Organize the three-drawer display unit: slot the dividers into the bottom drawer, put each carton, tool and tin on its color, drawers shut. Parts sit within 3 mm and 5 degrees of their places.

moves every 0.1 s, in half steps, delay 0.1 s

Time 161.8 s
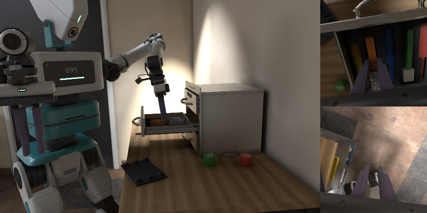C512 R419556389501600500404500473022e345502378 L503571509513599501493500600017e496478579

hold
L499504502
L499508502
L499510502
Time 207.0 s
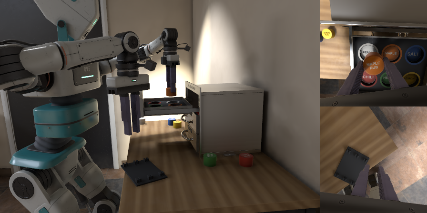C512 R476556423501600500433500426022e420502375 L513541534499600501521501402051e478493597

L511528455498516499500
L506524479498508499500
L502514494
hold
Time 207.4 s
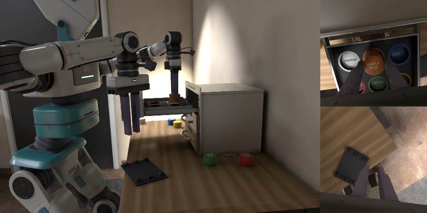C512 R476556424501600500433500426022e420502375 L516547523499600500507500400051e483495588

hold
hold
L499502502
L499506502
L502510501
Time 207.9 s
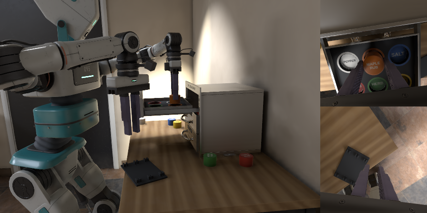C512 R476556424501600500433500426022e420502375 L516547523500600500507500400051e483495588

L502512501
L500512500
L498510499
L500510500
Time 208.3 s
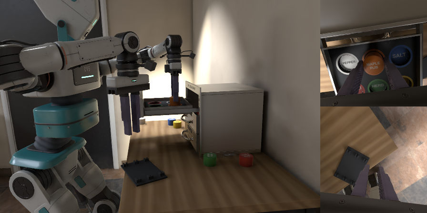C512 R476556424501600500433500426022e420502375 L516550523500600500507500400051e483496589

L500512500
L500512500500500500513
L500508500
L500504500
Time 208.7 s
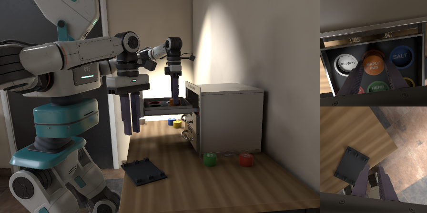C512 R476556424501600500433500426022e420502375 L516552523499600500507500400051e483498589

hold
hold
hold
hold
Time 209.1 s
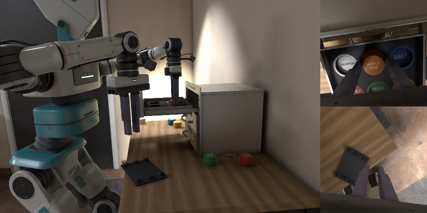C512 R476556424501600500433500426022e420502375 L516553523500600500507500400064e483498589

hold
L500476500
L499454504500500500506
L492452514500498500500
L485464535500496500500
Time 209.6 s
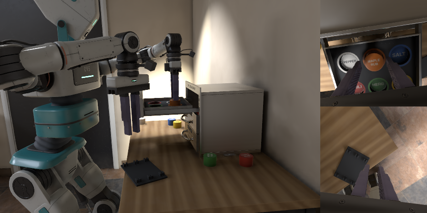C512 R476556424501600500433500426022e420502375 L516547523500600500507500400064e483496589

L474478569498490499500
L461490596496486500500e450504597
L454498615494484500500
L450506620496482500500
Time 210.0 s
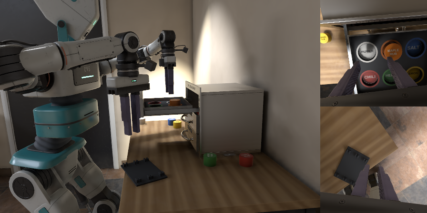C512 R476556424501600500433501426022e420502375 L509543540501600497515497401070e476495602

L447516621497480501500
L448524619497480501500
L449534615499482502500
L449544611501482503500
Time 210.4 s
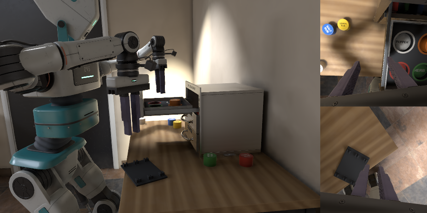C512 R476556424501600500433501426022e420502375 L498546566502600494529494405070e457502625

L447556606503482503500
L447564606503480503500
L447570604503480503500
L447574600503482503500
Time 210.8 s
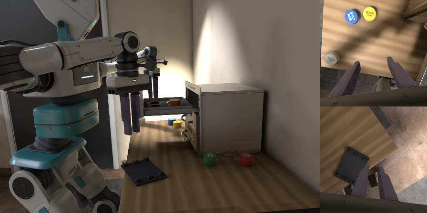C512 R476556424501600500433501426022e420502375 L487559589501600495543495410070e433510637

L448576596504482501500e389522511
L448578596504480501500e394524502
L450578592504480501500
L451576588504482501500
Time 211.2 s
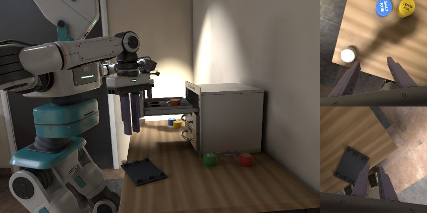C512 R476556424501600500433501426022e420502375 L476576610500600497555497417070e409515641

L456566575504484501500
L466554562504488501500
L477538543504492500500
L485524528503494499500
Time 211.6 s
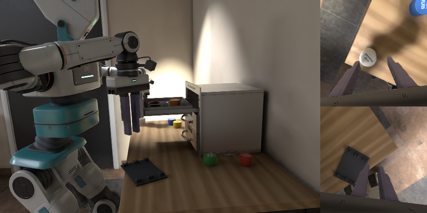C512 R476556424501600500433501426022e420502375 L467590626499600499564500423070e394516639

L493510512
hold
hold
hold
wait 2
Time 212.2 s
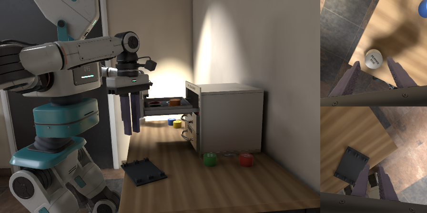C512 R476556424501600500433500426022e420502375 L466592628500600500565500424070e392516638

hold
L501518498e506506500
L501536498e508506501
L502540501e510500502
L500534500500500500476e504502501
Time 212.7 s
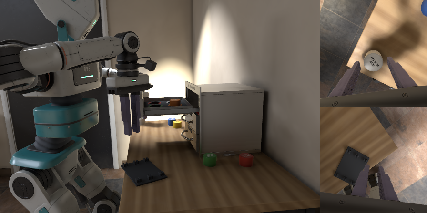C512 R476556424501600500433500426022e420502375 L466597628500600500565500424070e393516638

L500520500e502504501
L500508500e502498501
Le500498500
hold
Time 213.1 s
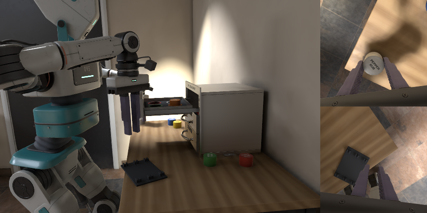C512 R476556424501600500433501426022e420502375 L466600628500600500565500424051e394516639

hold
L500500500500500500494
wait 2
L501484496
L505464491500498500500
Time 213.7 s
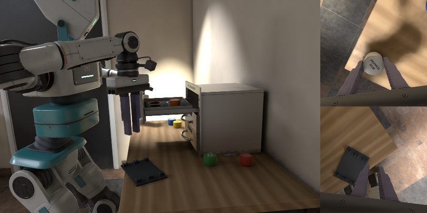C512 R476556424501600500433500426022e420502375 L466600628500600500565500424051e394516639

L518446470500496500500
L531434448500492500500
L542424430500490500500e554502510
L548418420500488500500e576502510
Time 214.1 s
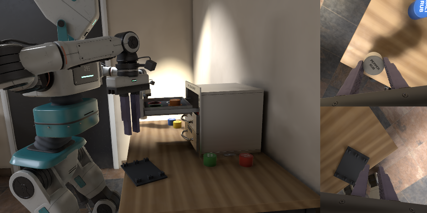C512 R476556424501600500433500426022e420502375 L471587620500600500568500427051e397515639

L552416415500488500500e589494508
L553418413500488500500
L553418413497488501500
L553420413497488501500
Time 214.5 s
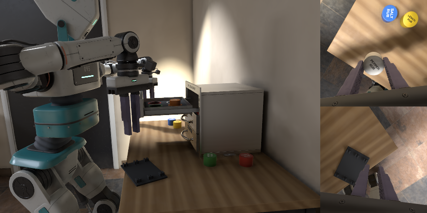C512 R476556424501600500433500426022e420502375 L482569601500600501575501434051e416514640

L553422411500488500500
L554424409500488500500
L555428407498486499500
L556432404499486497500e602452441
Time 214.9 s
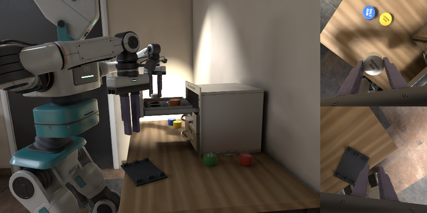C512 R476556424501600500433500426022e420502375 L493552582499600500581501441051e441508635

L557442402501488498500
L556456399500488500500
L555476397498486499500
L554494399499488497500
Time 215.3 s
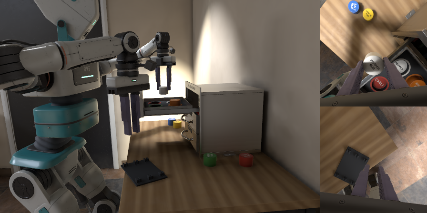C512 R476556424501600500433500426022e420502375 L505541560499600501586502449051e462498620

L546514413499490497500
L537528433498492499500
L524530460
L511528483499498497500
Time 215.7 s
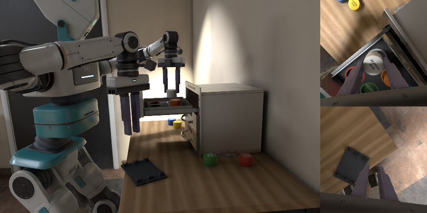C512 R476556424501600500433500426022e420502375 L514544543499600500590501456051e475496604

L501516496
L500506500
hold
hold
hold
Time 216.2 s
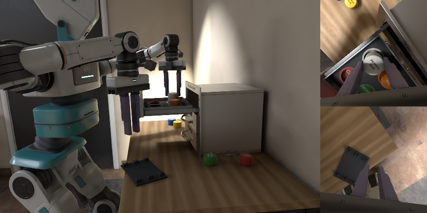C512 R476556424501600500433500426022e420502375 L515547541500600500590500456051e476497603

hold
hold
L499500502
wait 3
L500502500
L500506500
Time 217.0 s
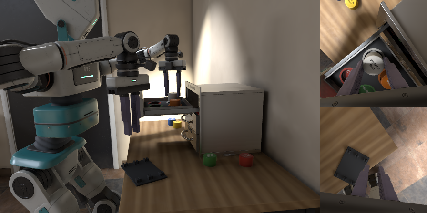C512 R476556424501600500433500426022e420502375 L515547542500600500590500456051e476497603

L500508500
L500510500
L500510500
L500510500
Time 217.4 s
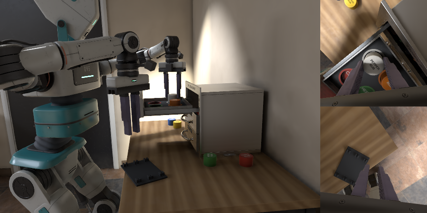C512 R476556424501600500433500426022e420502375 L515549542500600500590500456051e476498604

L500512500e496496505
L500512500e496496505
L498510499500500500513e499504502
L498508499e499506504
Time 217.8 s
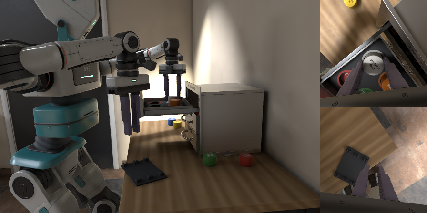C512 R476556424501600500433500426022e420502375 L515552542500600500590500456051e475498604

L500504500
hold
hold
hold
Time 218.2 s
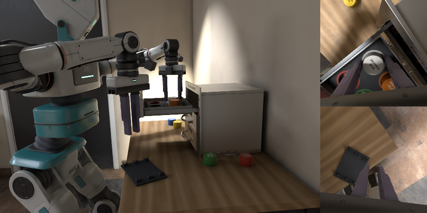C512 R476556424501600500433500426022e420502375 L515553542500600500590500456064e475498604

hold
L500478500
L501458503500500500506
L500454511
L501466526499500497500
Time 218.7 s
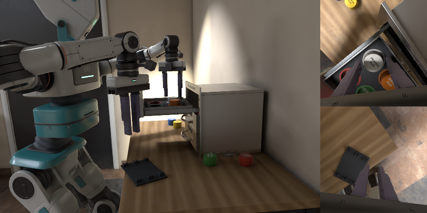C512 R476556424501600500433500426022e420502375 L515547542500600500590500456064e475497604

L501482558499498497500
L501500588500496496500
L500518605498496495500
L499534609499496497500
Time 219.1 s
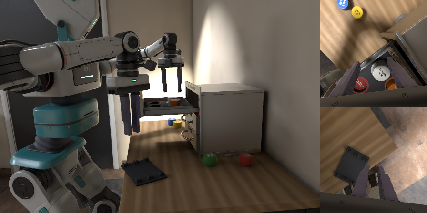C512 R476556424501600500433501426022e420502375 L515544556503600499591497458070e470497612

L502550608
L501564603500498500500
L500576601
L501582597502500501500
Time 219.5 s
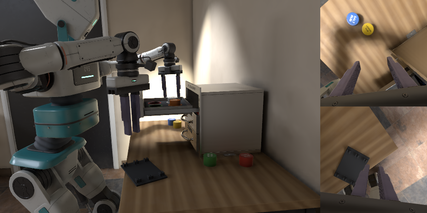C512 R476556424501600500433501426022e420502375 L515556580504600498591496460070e457504625

L501586592
L501588588503500503500
L501586586
L503582581501500503500
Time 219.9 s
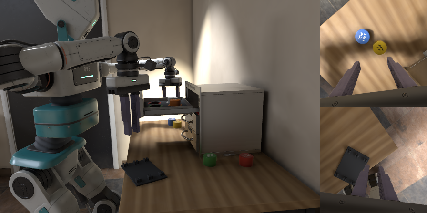C512 R476556424501600500433501426022e420502375 L516575600502600499591498459070e447510632

L501570569
L501556554502500501500
L501540537
L500524522
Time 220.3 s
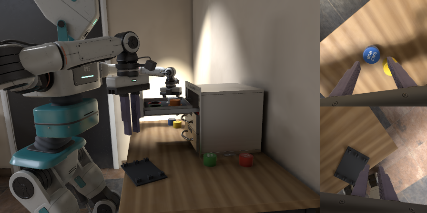C512 R476556424501600500433501426022e420502375 L516589613500600499591499459070e444513633

L500512511
hold
L500500500
hold
L500502500
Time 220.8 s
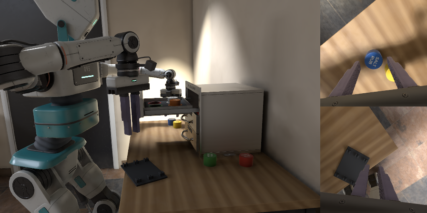C512 R476556424501600500433500426022e420502375 L516592616501600500591499459070e443514634

L501518498499500502500e507496498
L499534497e510498497
L501538498
L500534500502500501476
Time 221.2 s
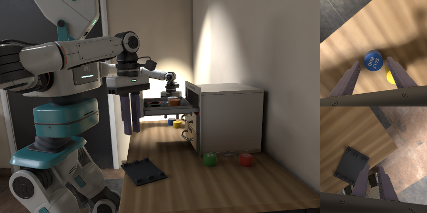C512 R476556424501600500433500426022e420502375 L516597615500600499591500459070e445513633

L500520500
L500508500
hold
L500500500
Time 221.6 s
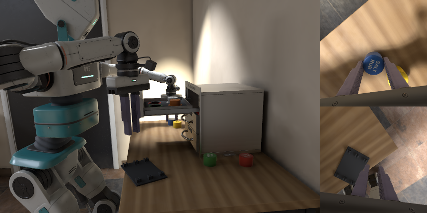C512 R476556424501600500433500426022e420502375 L516600615500600500591501459051e446514632

hold
L500500500500500500494
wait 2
L499482497
L500462494500498500500
L500442477500492500500
L498428461500486500500
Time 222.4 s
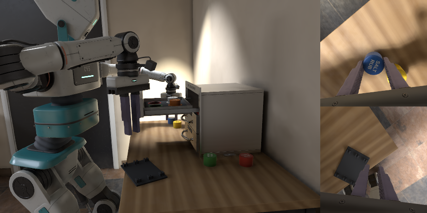C512 R476556424501600500433500426022e420502375 L516596615500600500592500460051e445514633

L500414444500480500500
L497408435500478500500
L499404425499476502500
L498402420499474502500
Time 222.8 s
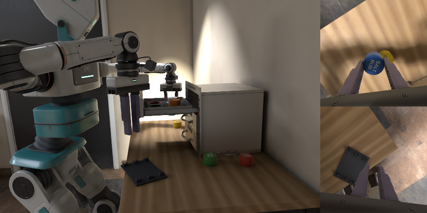C512 R476556424501600500433500426022e420502375 L516579604500600501596500473051e446511632

L501404415500474500500e542470473
L502410411500474500500e544464470
L502414406500474500500
L502420405499472502500
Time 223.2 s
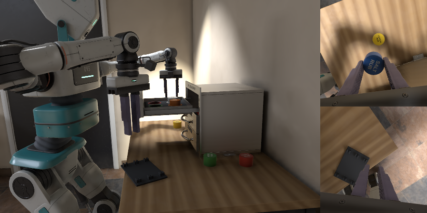C512 R476556424501600500433500426022e420502375 L516558585500600501600500492050e455505627

L502432405499474502500
L503442403498474499500
L503454396498474499500
L502462387498474499500e543454433
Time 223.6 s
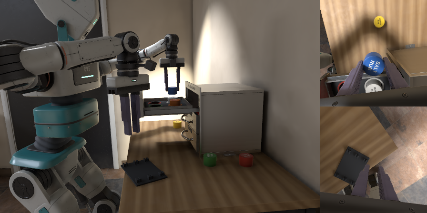C512 R476556424501600500433500426022e420502375 L516543564499600501599500512050e467498616

L505474382500474500500e540448423
L505484376501472498500e539456414
L506496374498472499500
L505506376498472499500
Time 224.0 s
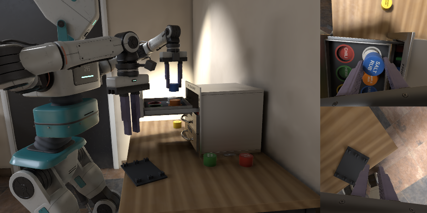C512 R476556424501600500433500426022e420502375 L516536538499600501595500532050e476488598

L504518384498474499500
L503526396499478497500
L504532416499482497500
L504534435498486499500
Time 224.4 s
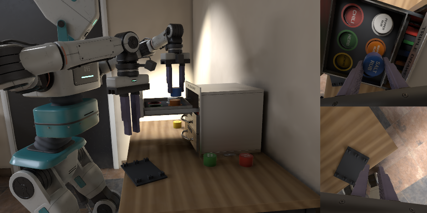C512 R476556423501600500433500426022e420502375 L517540513499600501587500549050e483486578

L502532460498492499500
L500526483498496499500
L500514496
hold
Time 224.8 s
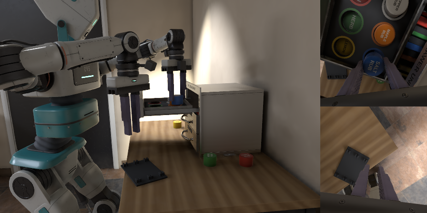C512 R476556424501600500433500426022e420502375 L517546503500600500583500556050e485489571

hold
hold
L499502502
L499506502500504500500
L502510501500506500500
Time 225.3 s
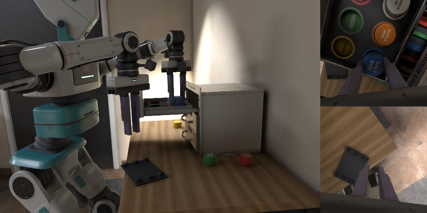C512 R476556424501600500433500426022e420502375 L517547503500600500583500555050e485489571

L502512501500506500500
L500512500
L500510500
L500510500
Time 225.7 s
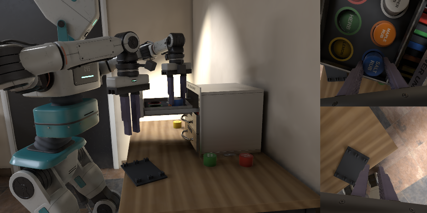C512 R476556424501600500433500426022e420502375 L518550503500600500585500553050e485491571

L500512500
L500512500
L500510500
L500510500500500500514
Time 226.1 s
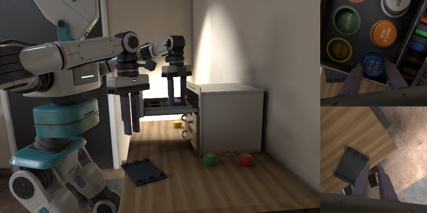C512 R476556424501600500433500426022e420502375 L518553504500600500585500553050e486492571

L500508500
L500504500
L500502500
hold
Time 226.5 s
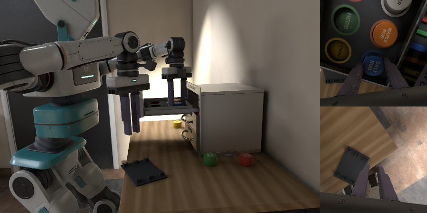C512 R476556424501600500433500426022e420502375 L518554503500600500585500553062e486493572

hold
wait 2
L500474500
L499452502500500500506
L497444507
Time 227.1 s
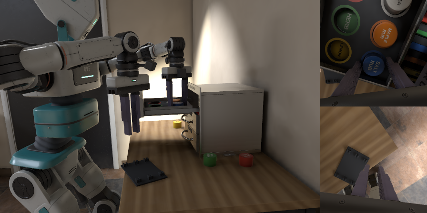C512 R476556424501600500433500426022e420502375 L518552504500600500585500553064e486492571

L498452521
L500466551497502501500
L494480581495502502500
L493490609494500504500e471500603
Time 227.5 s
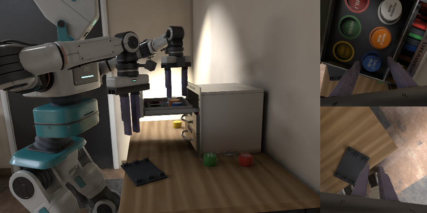C512 R476556423501600500433501426022e420502375 L517542509500600499585501552070e484488576

L491496623494500504500e465512609
L492502628494502504500e460522605
L494510626496502505500e452526597
L497518625497500503500e449528588
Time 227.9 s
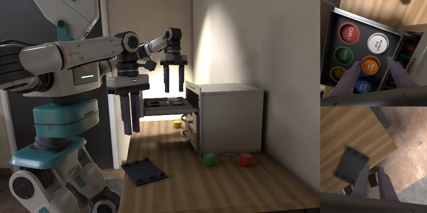C512 R476556424501600500433501426022e420502375 L516541534498600494586505551070e476491599

L498526621497500503500e446530580
L499536613497500501500
L504546602
L510562596500498500500
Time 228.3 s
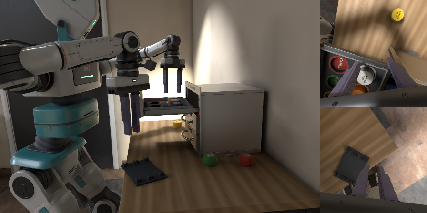C512 R476556424501600500433501426022e420502375 L516546561496599490586508551070e465497617

L514578593501496498500
L516592587503496497500
L517598579506496496500
L518602569508496497500
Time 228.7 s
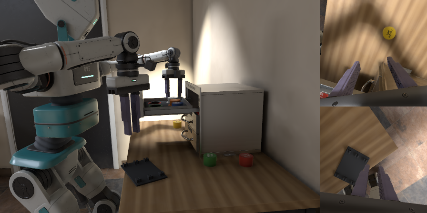C512 R476556424501600500433501426022e420502375 L518563581497600491585507553070e456505626

L519600561510496497500
L517588550510496497500
L513572539510498497500e501508496
L510548525
